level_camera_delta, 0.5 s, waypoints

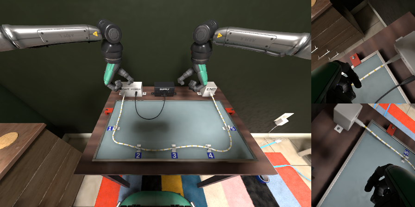R 134 294 382, -53 85 5, 85 53 -6, 20, tips 16 23 107, 17 71 107, 7 44 74, -10 40 66, -21 39 60. L -136 294 382, 48 87 4, 87 -48 8, 20, tips 16 -22 106, 17 -72 107, 7 -44 74, -10 -41 65, -22 -40 59. Base. Head 0 35. Camera 429, 0 72 69, 100 0 0

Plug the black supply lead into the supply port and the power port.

R504496497499500500501t500500500i501500500m500500499r500500500l500500500 L499495496499500499499t500500500i501499500m500499499r500501501l500500500
